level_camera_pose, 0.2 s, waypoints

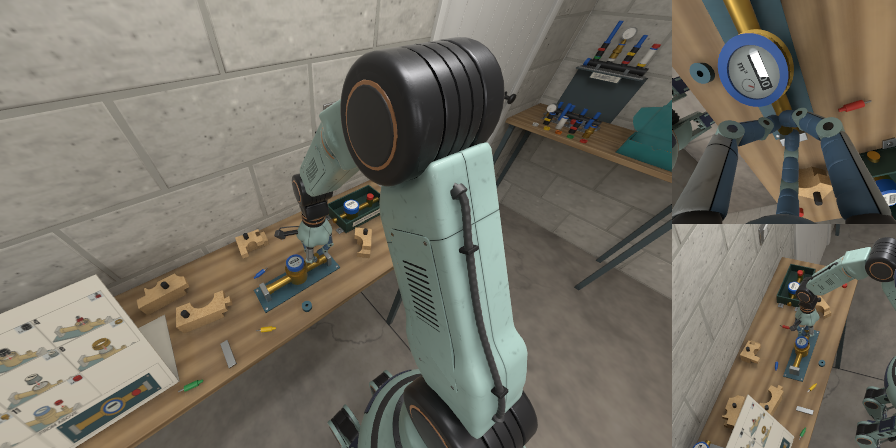R -60 583 424, -3 100 -1, 27 2 96, 10, tips 0 -12 145, 11 -4 143, -5 15 145. Base. Camera 655, 0 73 69, 100 0 0
R485646356497600499527502596010t500500500i500500500m500500500 B500500500

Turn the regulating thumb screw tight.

R486645356497600499527502596018t500494500i505503500m495503500
